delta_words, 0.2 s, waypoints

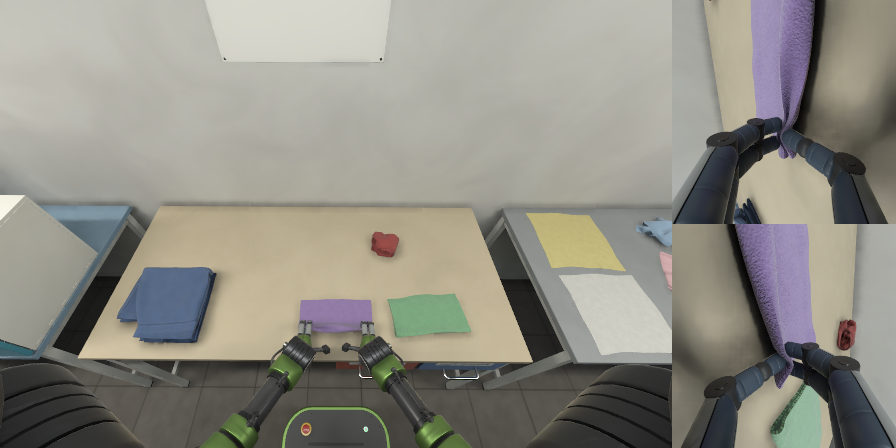R 104 983 310, 1 63 78, 6 -78 62, 0, tips 0 -6 142, 12 8 144, -12 8 144. L -103 983 312, 0 62 78, -6 78 -62, 0, tips 0 7 141, 12 -10 145, -12 -10 146. Base. Head 0 52. Camera 1797, 0 78 62, 100 0 0

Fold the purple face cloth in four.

R down 3 near 4 tipaway 1 tipleft 1t500520488i500483492m500483492 L down 4 near 4 tipaway 0t500481490i500520490m500520490 B500500500 E501500
